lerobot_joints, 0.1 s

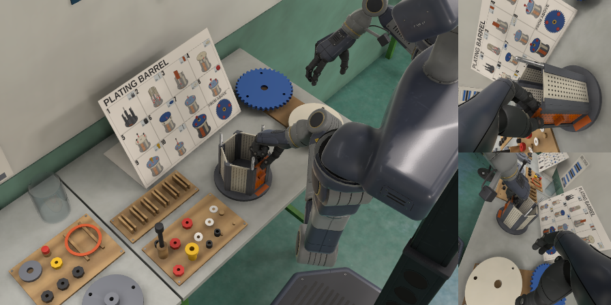R joints 90 44 -72 111 80 -95 -49, 363 -278 235, 0 0 -100, 47 88 0, 84, tips 15 -3 124, 24 96 125, 6 96 125, -10 40 66, -21 39 60. L joints -48 8 -10 97 -45 -96 38, 373 20 118, 7 44 -89, -100 7 -4, 0, tips 15 -40 125, 24 -54 126, 7 -55 125, -10 -43 57, -22 -41 52. Torso joints 718. Base. Camera -102 819 1331, 37 -50 -78, -79 -61 2
{"right_j1.pos": 89.8, "right_j2.pos": 44.5, "right_j3.pos": -72.2, "right_j4.pos": 111.4, "right_j5.pos": 79.7, "right_j6.pos": -94.7, "right_j7.pos": -49.2, "right_grip.pos": 87, "right_thumb_x.pos": 15.1, "right_thumb_y.pos": -2.6, "right_thumb_z.pos": 124.4, "right_index_x.pos": 23.9, "right_index_y.pos": 96.0, "right_index_z.pos": 125.2, "right_middle_x.pos": 6.2, "right_middle_y.pos": 96.1, "right_middle_z.pos": 125.3, "right_ring_x.pos": -10.0, "right_ring_y.pos": 40.2, "right_ring_z.pos": 66.1, "right_little_x.pos": -21.4, "right_little_y.pos": 39.2, "right_little_z.pos": 59.7, "left_j1.pos": -48.2, "left_j2.pos": 8.1, "left_j3.pos": -10.5, "left_j4.pos": 96.5, "left_j5.pos": -45.1, "left_j6.pos": -96.0, "left_j7.pos": 37.8, "left_grip.pos": 0, "left_thumb_x.pos": 15.2, "left_thumb_y.pos": -39.7, "left_thumb_z.pos": 125.2, "left_index_x.pos": 24.1, "left_index_y.pos": -53.9, "left_index_z.pos": 126.0, "left_middle_x.pos": 6.5, "left_middle_y.pos": -55.2, "left_middle_z.pos": 125.4, "left_ring_x.pos": -9.8, "left_ring_y.pos": -42.8, "left_ring_z.pos": 57.0, "left_little_x.pos": -21.9, "left_little_y.pos": -41.1, "left_little_z.pos": 51.9, "t1.pos": 718.4, "forward.pos": 0.0, "left.pos": 0.0, "turn_left.pos": 0.0}

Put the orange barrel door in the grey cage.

{"right_j1.pos": 89.8, "right_j2.pos": 44.5, "right_j3.pos": -72.2, "right_j4.pos": 111.4, "right_j5.pos": 79.7, "right_j6.pos": -94.7, "right_j7.pos": -49.2, "right_grip.pos": 87, "right_thumb_x.pos": 15.3, "right_thumb_y.pos": -2.9, "right_thumb_z.pos": 124.3, "right_index_x.pos": 23.8, "right_index_y.pos": 95.8, "right_index_z.pos": 125.6, "right_middle_x.pos": 5.9, "right_middle_y.pos": 96.5, "right_middle_z.pos": 125.3, "right_ring_x.pos": -10.0, "right_ring_y.pos": 40.2, "right_ring_z.pos": 66.1, "right_little_x.pos": -21.2, "right_little_y.pos": 39.2, "right_little_z.pos": 59.8, "left_j1.pos": -48.2, "left_j2.pos": 7.9, "left_j3.pos": -10.5, "left_j4.pos": 96.2, "left_j5.pos": -45.1, "left_j6.pos": -95.6, "left_j7.pos": 38.2, "left_grip.pos": 0, "left_thumb_x.pos": 16.8, "left_thumb_y.pos": -48.7, "left_thumb_z.pos": 122.6, "left_index_x.pos": 22.8, "left_index_y.pos": -48.7, "left_index_z.pos": 124.5, "left_middle_x.pos": 6.0, "left_middle_y.pos": -51.5, "left_middle_z.pos": 123.6, "left_ring_x.pos": -9.9, "left_ring_y.pos": -42.1, "left_ring_z.pos": 57.1, "left_little_x.pos": -21.3, "left_little_y.pos": -40.4, "left_little_z.pos": 52.7, "t1.pos": 718.4, "forward.pos": -0.2, "left.pos": 0.1, "turn_left.pos": 0.0}
